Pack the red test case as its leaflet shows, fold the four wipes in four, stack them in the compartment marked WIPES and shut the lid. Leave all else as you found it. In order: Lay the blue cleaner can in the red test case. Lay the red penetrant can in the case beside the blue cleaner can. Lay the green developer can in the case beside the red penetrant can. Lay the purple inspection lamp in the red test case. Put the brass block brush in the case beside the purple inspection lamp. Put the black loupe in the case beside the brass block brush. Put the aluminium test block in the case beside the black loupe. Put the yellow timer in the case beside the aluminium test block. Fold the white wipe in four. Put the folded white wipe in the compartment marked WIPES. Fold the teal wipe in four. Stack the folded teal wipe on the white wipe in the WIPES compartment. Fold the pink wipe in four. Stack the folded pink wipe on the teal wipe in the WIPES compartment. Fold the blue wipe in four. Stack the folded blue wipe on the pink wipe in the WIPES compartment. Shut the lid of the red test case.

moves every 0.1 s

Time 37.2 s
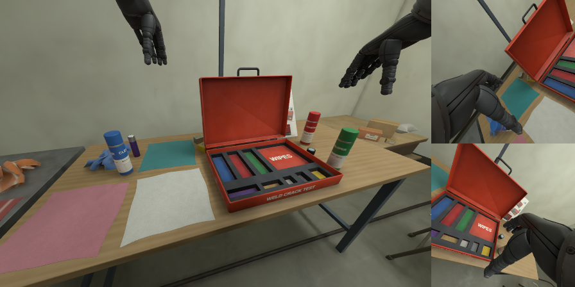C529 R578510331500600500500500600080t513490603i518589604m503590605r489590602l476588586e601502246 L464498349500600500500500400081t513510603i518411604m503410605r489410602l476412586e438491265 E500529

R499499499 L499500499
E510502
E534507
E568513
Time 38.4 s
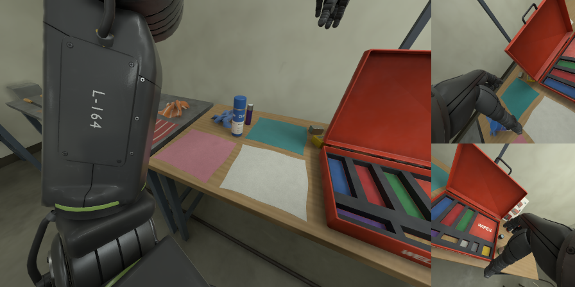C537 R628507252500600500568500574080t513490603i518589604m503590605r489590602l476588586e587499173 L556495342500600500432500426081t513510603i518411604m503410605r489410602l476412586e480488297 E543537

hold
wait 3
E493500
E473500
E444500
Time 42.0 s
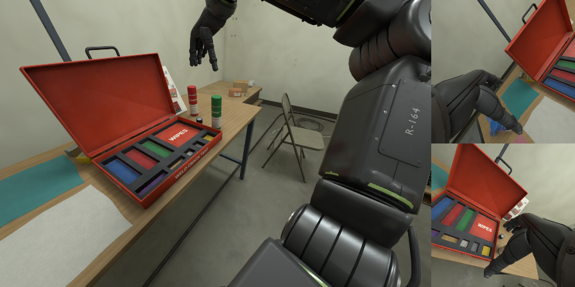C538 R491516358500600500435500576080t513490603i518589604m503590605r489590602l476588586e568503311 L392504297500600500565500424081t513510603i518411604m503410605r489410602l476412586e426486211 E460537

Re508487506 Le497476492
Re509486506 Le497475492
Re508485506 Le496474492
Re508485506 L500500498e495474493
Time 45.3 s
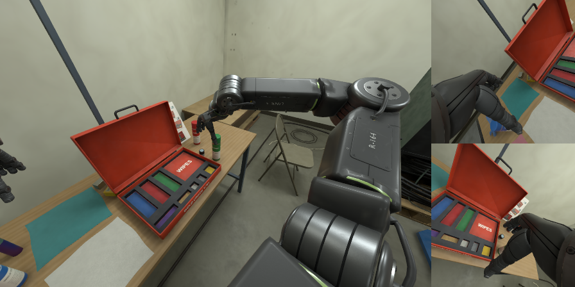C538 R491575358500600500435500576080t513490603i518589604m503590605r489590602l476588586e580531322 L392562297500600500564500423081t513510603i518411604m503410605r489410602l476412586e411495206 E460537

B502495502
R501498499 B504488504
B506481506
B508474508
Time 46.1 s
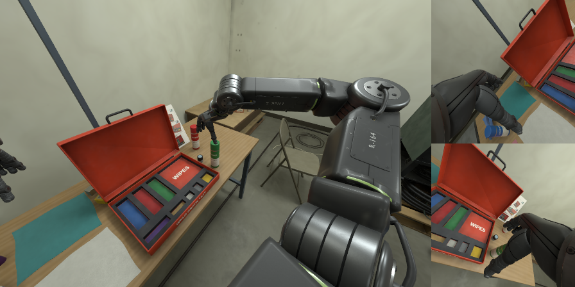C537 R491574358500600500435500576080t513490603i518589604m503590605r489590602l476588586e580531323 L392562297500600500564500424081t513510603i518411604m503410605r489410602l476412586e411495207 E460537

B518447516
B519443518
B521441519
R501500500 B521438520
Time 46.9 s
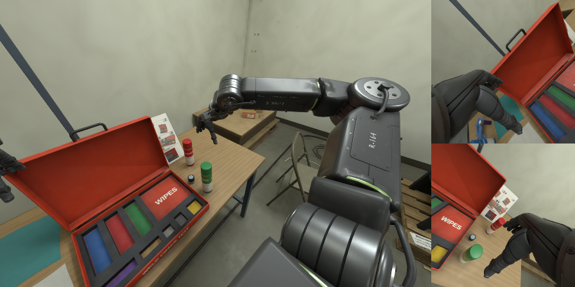C537 R491574358500600500435500576080t513490603i518589604m503590605r489590602l476588586e581531326 L392562297500600500564500424081t513510603i518411604m503410605r489410602l476412586e412495209 E460537

B522436520
B521438520
B521440519
B520443518
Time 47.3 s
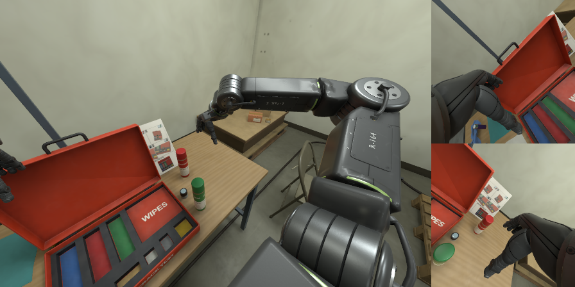C538 R491574358500600500435500576080t513490603i518589604m503590605r489590602l476588586e581531326 L392562297500600500564500424081t513510603i518411604m503410605r489410602l476412586e412495208 E460537

B518447517
B516452515
B515457513
B513462512
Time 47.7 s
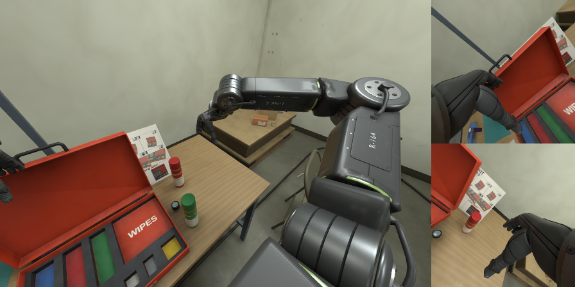C538 R491574358500600500435500576080t513490603i518589604m503590605r489590602l476588586e580531322 L392562297500600500564500424081t513510603i518411604m503410605r489410602l476412586e410495205 E460537

B511467511
B509473508
B507480506
B504487504
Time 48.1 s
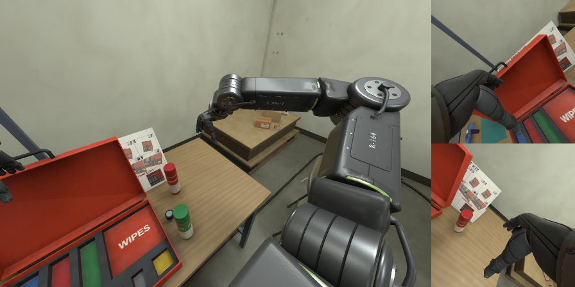C538 R491574358500600500435500576080t513490603i518589604m503590605r489590602l476588586e579531322 L392562297500600499564500424081t513510603i518411604m503410605r489410602l476412586e410495205 E460537

B502494502
hold
hold
hold
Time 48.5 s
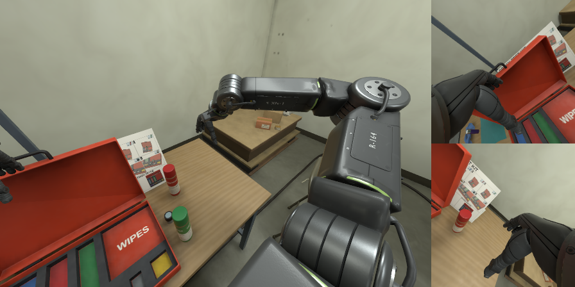C537 R491574358500600500435500576080t513490603i518589604m503590605r489590602l476588586e580531323 L392562297500600500564500424081t513510603i518411604m503410605r489410602l476412586e411495206 E460537

hold
hold
hold
hold
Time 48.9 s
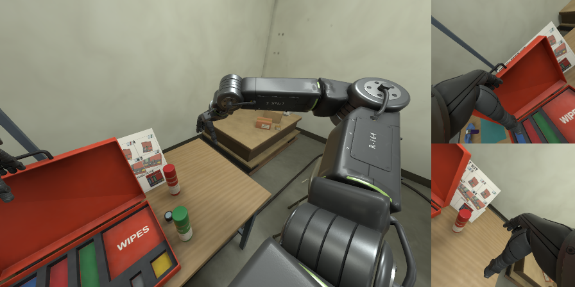C538 R491574358500600500435500576080t513490603i518589604m503590605r489590602l476588586e580531322 L392562297500600500564500424081t513510603i518411604m503410605r489410602l476412586e410495206 E460537

hold
E504501
E523504
E554508
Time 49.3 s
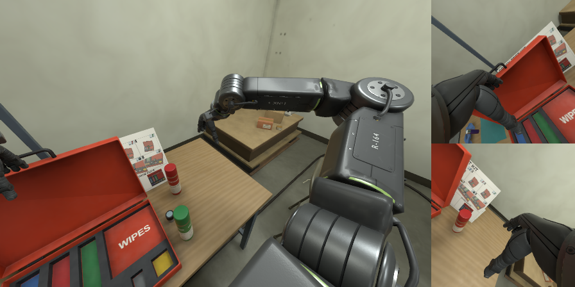C538 R492574358500600500436500577080t513490603i518589604m503590605r489590602l476588586e581531322 L393562298500600500564500423081t513510603i518411604m503410605r489410602l476412586e410495207 E460537

E588513
E611516
E618517
E605515
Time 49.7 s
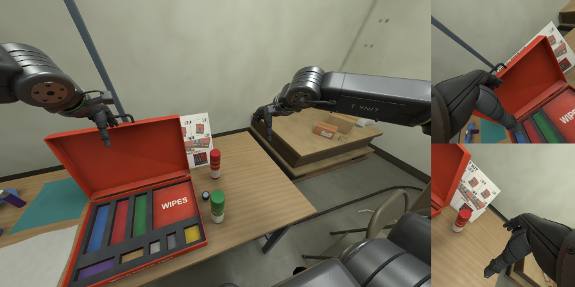C541 R547573350500600500474500596080t513490603i518589604m503590605r489590602l476588586e613530280 L432561336500600500526500403081t513510603i518411604m503410605r489410602l476412586e410494246 E485541

E576511
hold
hold
hold
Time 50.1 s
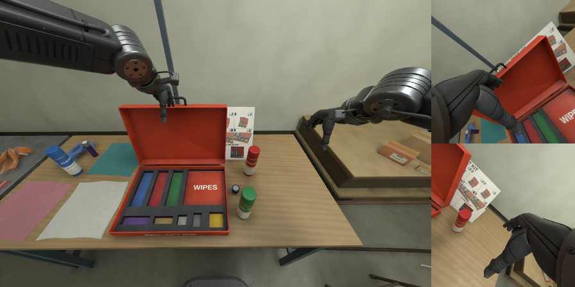C543 R577572334500600500499500600080t513490603i518589604m503590605r489590602l476588586e622529250 L462560350500600500501500400081t513510603i518411604m503410605r489410602l476412586e418493269 E500543

hold
hold
hold
hold
B501503500
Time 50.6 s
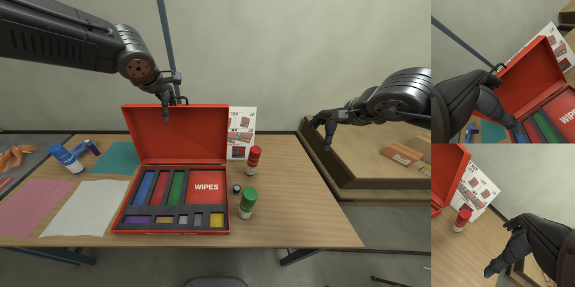C543 R577572334500600500500500600080t513490603i518589604m503590605r489590602l476588586e623529249 L463560350500600500500500400081t513510603i518411604m503410605r489410602l476412586e418493269 E500543

B503510500
B506522500
B508533500
B511544500
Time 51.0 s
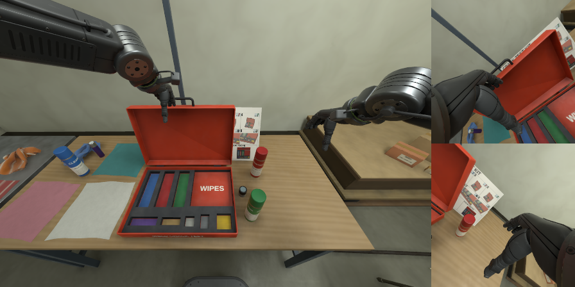C543 R576572334499600500500500600080t513490603i518589604m503590605r489590602l476588586e620529250 L462560351499600500500500400081t513510603i518411604m503410605r489410602l476412586e415493270 E500543

B513552500
B515558500
B516562500
B517564500
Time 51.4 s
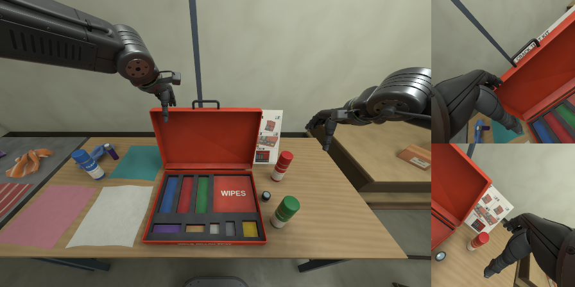C543 R577572334500600500500500600080t513490603i518589604m503590605r489590602l476588586e626529248 L462560351500600500500500400081t513510603i518411604m503410605r489410602l476412586e421493269 E500543

B517564500
B516561500
B515557500
B513550500
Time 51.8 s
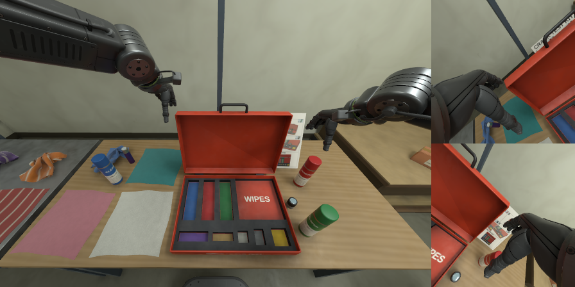C543 R578572334500600500500500600080t513490603i518589604m503590605r489590602l476588586e624529248 L463560350500600500500500400081t513510603i518411604m503410605r489410602l476412586e419493269 E500543

B511541500
B508531500
B505521500
hold
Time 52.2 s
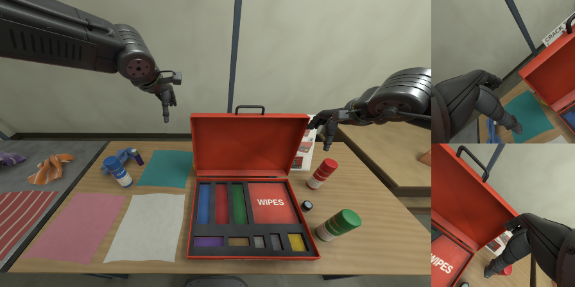C543 R578572333500600500500500600080t513490603i518589604m503590605r489590602l476588586e625529248 L463560350500600500500500400081t513510603i518411604m503410605r489410602l476412586e420493269 E500543

hold
hold
hold
hold
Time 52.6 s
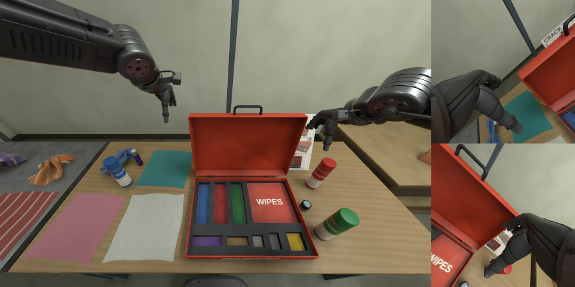C543 R577572334499600500500500600080t513490603i518589604m503590605r489590602l476588586e622529249 L462560351499600500500500400081t513510603i518411604m503410605r489410602l476412586e417493270 E500543

hold
hold
hold
hold
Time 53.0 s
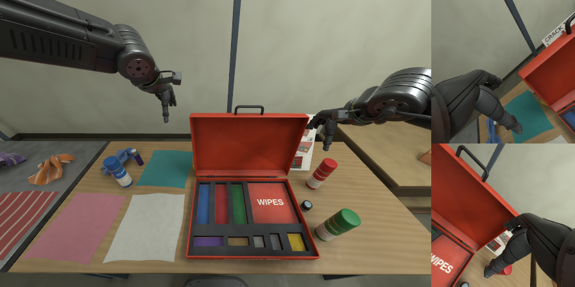C543 R578572334500600500500500600080t513490603i518589604m503590605r489590602l476588586e623529249 L463560350500600500500500400081t513510603i518411604m503410605r489410602l476412586e418493269 E500543

hold
hold
hold
R497493506e496495508
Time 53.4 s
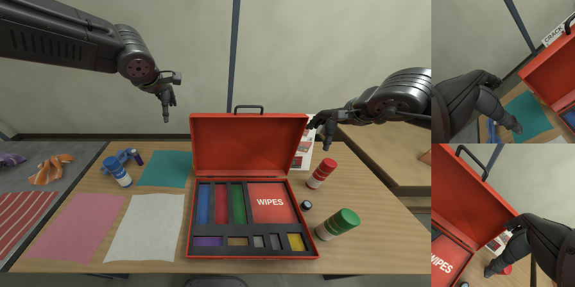C543 R577572334500600500500500600080t513490603i518589604m503590605r489590602l476588586e623529249 L463560350500600500500500400081t513510603i518411604m503410605r489410602l476412586e418493269 E500543

R495487514e493491515
R493480525e488486524
R491475534e484485531
R488472541e480488538
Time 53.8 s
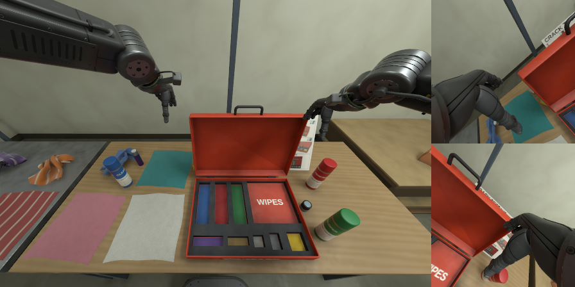C543 R576566342500600500500500600080t513490603i518589604m503590605r489590602l476588586e619526255 L463560351500600500500500400081t513510603i518411604m503410605r489410602l476412586e418493270 E500543

R487472546e477489542
R487478549
R488484551
R488491554
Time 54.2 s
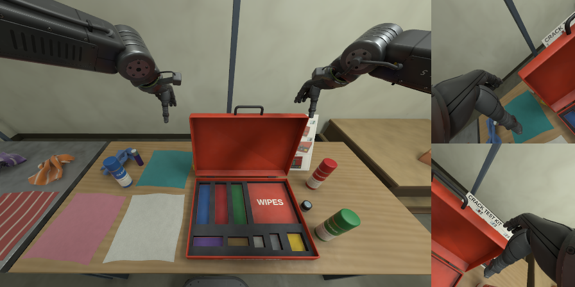C543 R572559359500600499500501600080t513490603i518589604m503590605r489590602l476588586e611522268 L463560350500600500500500400081t513510603i518411604m503410605r489410602l476412586e418493269 E500543

R488495556
R489499557
R489502556
R490507554
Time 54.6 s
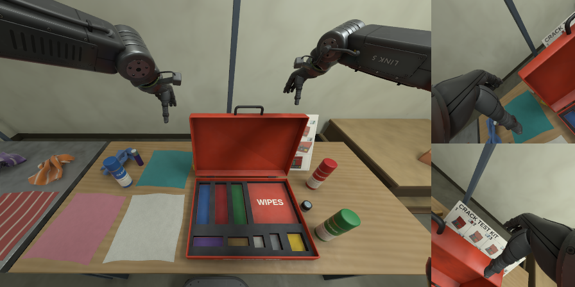C543 R568559377499600499500501600080t513490603i518589604m503590605r489590602l476588586e599521283 L463560350500600500500500400081t513510603i518411604m503410605r489410602l476412586e418493269 E500543

R491512551
R493521546
R495526540
R497528532
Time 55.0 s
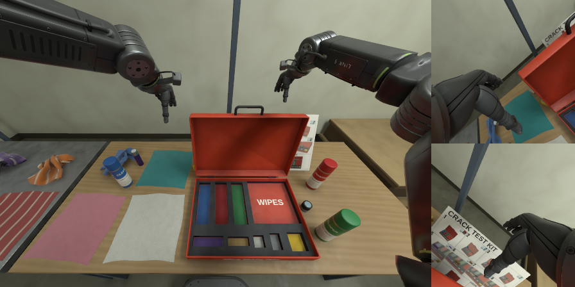C543 R566564391499600499500501600080t513490603i518589604m503590605r489590602l476588586e586527295 L463560350500600500500500400081t513510603i518411604m503410605r489410602l476412586e418493269 E500543

R498524524
R499516514
hold
hold
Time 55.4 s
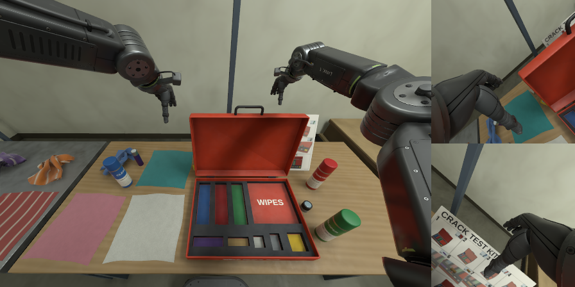C543 R565571398500600500500500600080t513490603i518589604m503590605r489590602l476588586e580533300 L463560350500600500500500400081t513510603i518411604m503410605r489410602l476412586e418493269 E500543

hold
hold
hold
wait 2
R500498497
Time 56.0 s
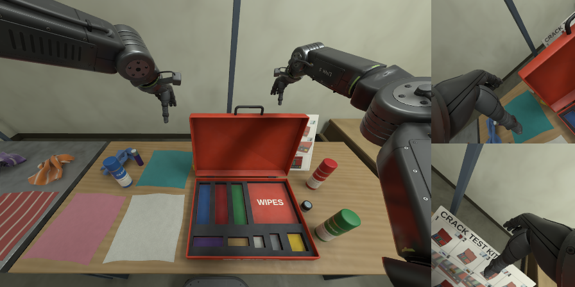C543 R566571398500600500500500600080t513490603i518589604m503590605r489590602l476588586e579533301 L463560350500600500500500400081t513510603i518411604m503410605r489410602l476412586e418493269 E500543

hold
hold
R499499497
hold
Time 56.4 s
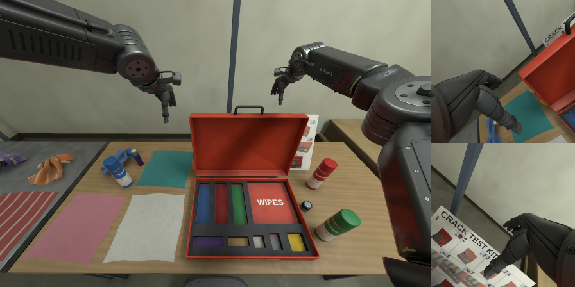C543 R566571398500600500500500600080t513490603i518589604m503590605r489590602l476588586e580532300 L463560350500600500500500400081t513510603i518411604m503410605r489410602l476412586e418493269 E500543

hold
hold
R502493493 L494508497501501502500e495506504
R505487487 L488519496502501504500e488511506
R509479479e518483485 L480533494502502506500e480518510
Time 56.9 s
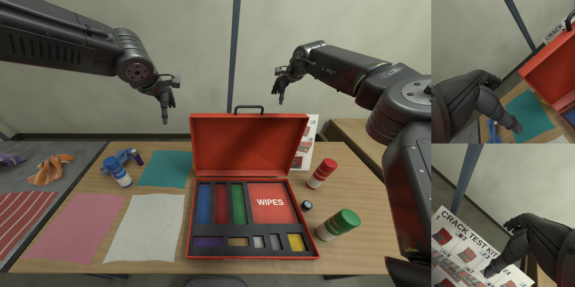C543 R566569396500600500500500600080t513490603i518589604m503590605r489590602l476588586e581531299 L461562350498600501499501400081t513510603i518411604m503410605r489410602l476412586e417494269 E500543

R513474472 L474542492503503508500e474524512
R517473465 L469550491503504510500e469530514
R522475461 L466554490504504511500e467536515
R526482458 L466557491504504511500e466540515
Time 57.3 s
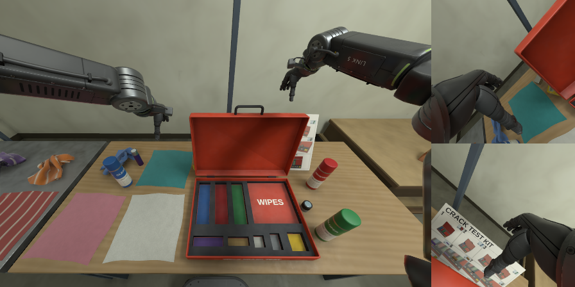C543 R570562388500600501500499600080t513490603i518589604m503590605r489590602l476588586e592524291 L453575348489599503496503400081t513510603i518411604m503410605r489410602l476412586e407502273 E500543

R530488457 L466557491504504511500e465546514
R532494456 L467556491504504511500e464553512
R533498455 L468553490505504512500e463557508
R533499455 L469548490505505513500e469555505
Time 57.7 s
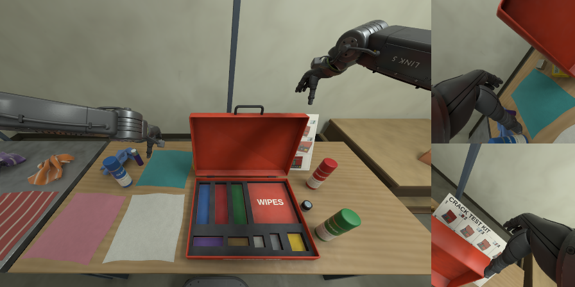C543 R581558373500600501500499600080t513490603i518589604m503590605r489590602l476588586e605523278 L440596345476597509490507401081t513510603i518411604m503410605r489410602l476412586e395519277 E500543

R533500455499501500500 L471541491506506515500e475550502
R534501457499503500500 L474535491507506517500e481544501
R535503459499505500500 L477529491507507519500e488538502
R535506462499509500500 L480525491508507520500e491532502
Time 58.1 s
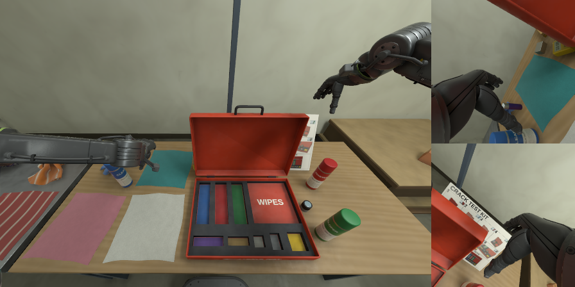C543 R591558361500600501502499600080t513490603i518589604m503590605r489590602l476588586e616526265 L432607344462591517483511402081t513510603i518411604m503410605r489410602l476412586e388534277 E500543

R535510464499513500500 L480524491508508521500e494530502
R534512467499516499500 L480523491508508521500e495530501
R532512470500518499500 L480523490508508521500e494530499
R527510475500516499500 L480523490508507521500e493529498
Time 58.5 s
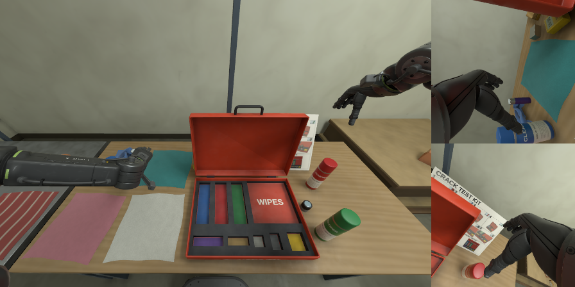C543 R602561350500600500516500599080t513490603i518589604m503590605r489590602l476588586e622533255 L425615341444578528471514405081t513510603i518411604m503410605r489410602l476412586e385543277 E500543

R521508481500513500500 L479523491508507521500e495529498
R513505488 L480523491508508521500e495532496
Re502504497 L481523492508508521500e491539488
L481521492508508521500e488545479
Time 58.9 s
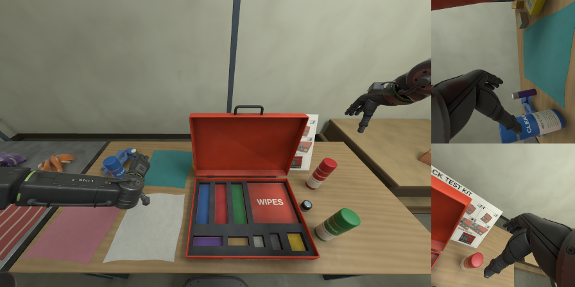C543 R609564344500600500530500596080t513490603i518589604m503590605r489590602l476588586e624537251 L417623339429557542459514410081t513510603i518411604m503410605r489410602l476412586e383554275 E500543

L480519493508508521500e488545474
L478517493508507522500e491537477
L479516494508507522500e494529481
L480516494508508521500e497522486
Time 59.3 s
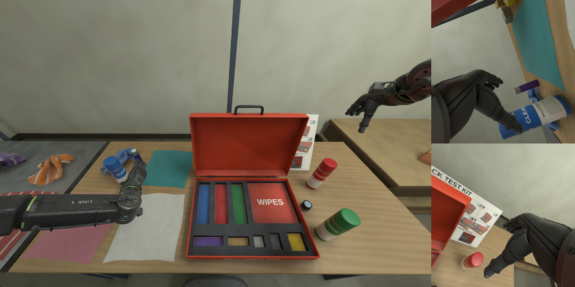C543 R609564344500600500530500595080t513490603i518589604m503590605r489590602l476588586e625537251 L411628338422535552448510415081t513510603i518411604m503410605r489410602l476412586e380567268 E500543

L482516495507508521500e498519488
L482515495507508520500e500517491
L483514495507507519500e500516491
L485512495506506516500e501513494
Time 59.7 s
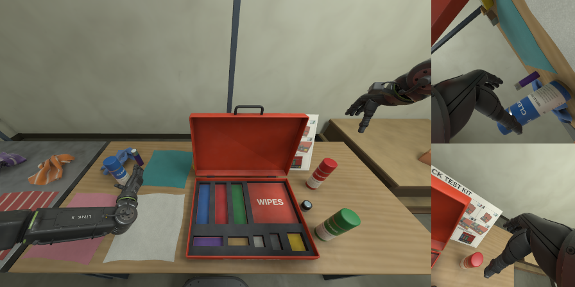C543 R609564344500600500530500596080t513490603i518589604m503590605r489590602l476588586e625537251 L405632337421512561439504421081t513510603i518411604m503410605r489410602l476412586e379573264 E500543

L488509496505505513500e501511495
L493506497503503508500e501507497
hold
hold
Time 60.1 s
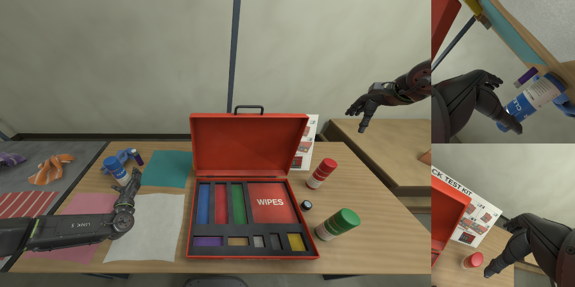C543 R609564344500600500530500596080t513490603i518589604m503590605r489590602l476588586e625537251 L402635336423500564436500423081t513510603i518411604m503410605r489410602l476412586e379576263 E500543

hold
hold
hold
hold
L499499498
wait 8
L497501502t500498501i500502501m500502500r500502500l500501501
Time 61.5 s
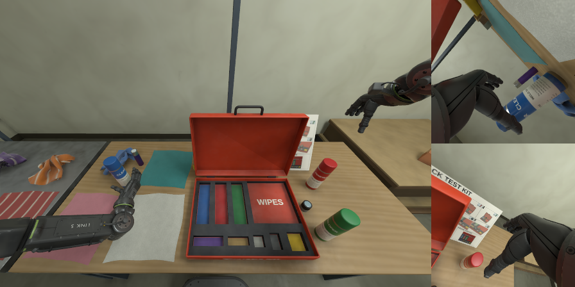C543 R609565344500600500530500596080t513490603i518589604m503590605r489590602l476588586e625537251 L402635336423500564436500423081t513510603i518411604m503410605r489410602l476412586e379576263 E500543

L494503505t500496501i500505501m500505500r500505500l500503502e500503498
L489505509t500496501m500505500r500505500e500505497
L485507511t500494500i500505500m500505500r500505500l500503502e500507495
L483508513t500497500i500501500m500501500r500504500l500504502e500508494
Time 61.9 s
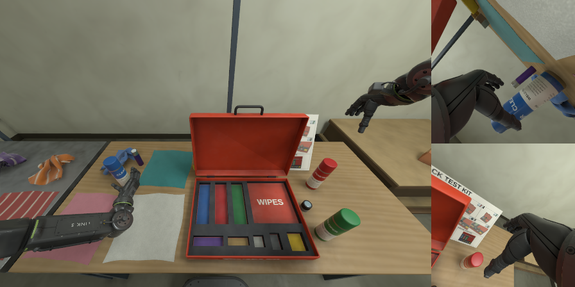C543 R609564344500600500530500596080t513490603i518589604m503590605r489590602l476588586e625537251 L399636338423500564436500423078t513506604i518416605m503415605r490415602l476415587e379577262 E500543

L481508515t500487502i500506501m500503500r500503500e501507496
L481506515t500499500i500502500l500501500e501505498
L481504515500500501500t500490501i500505501m500503500l500501500
L484502512t501480499i500509501m500505500
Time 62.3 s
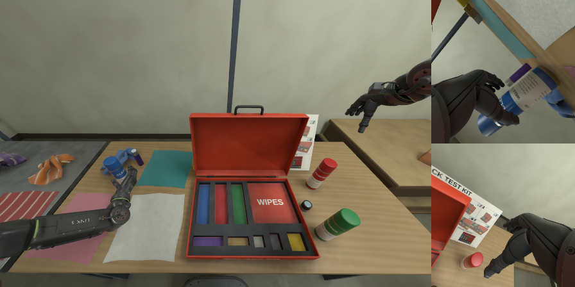C543 R609564344500600500530500596080t513490603i518589604m503590605r489590602l476588586e625537251 L393638344423500564436500423066t513498605i518421606m503419605r490418602l476419589e380579261 E500543

L487500510t500504499i500498499m500501500
Lm500499500
Lt499514499i500494499
hold
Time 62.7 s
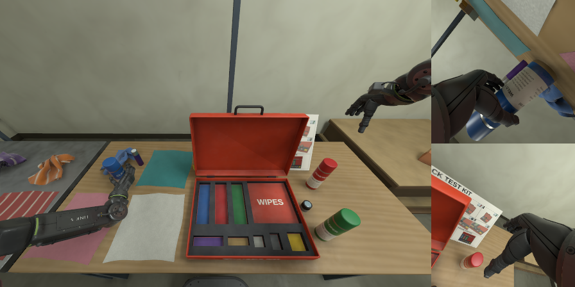C543 R609564344500600500530500596080t513490603i518589604m503590605r489590602l476588586e625537251 L389639346423499564436500423066t513499605i518420605m503420605r490418602l476419589e380579261 E500543

Lt500502500
hold
L500500499
hold
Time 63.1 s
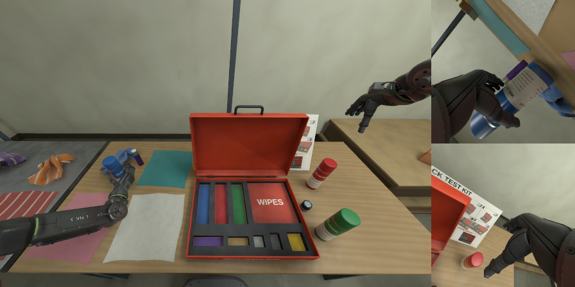C543 R609564344500600500530500596080t513490603i518589604m503590605r489590602l476588586e625537251 L389638346423499564436500423070t513502605i518419605m503419605r490418602l476419589e380579261 E500543

hold
hold
Lt500499500i500502500m500502500r500502500l501507503
Lt500496500i500505500m500505500r500505500l501513503
